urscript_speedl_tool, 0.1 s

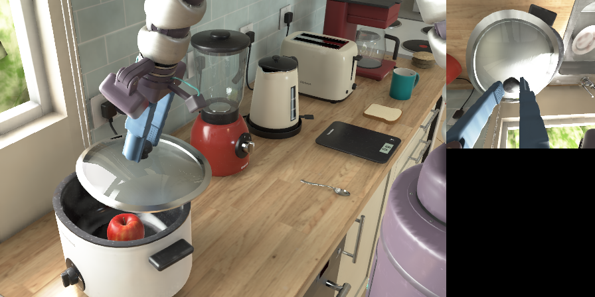R -163 483 788, -30 95 14, -41 0 -91, 43. Camera 761, 0 52 86, 100 -1 0

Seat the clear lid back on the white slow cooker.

speedl(in_tool([-0.054, 0.139, 0.098, -0.11, -0.04, -0.23]), a=5)
rq_move(182)
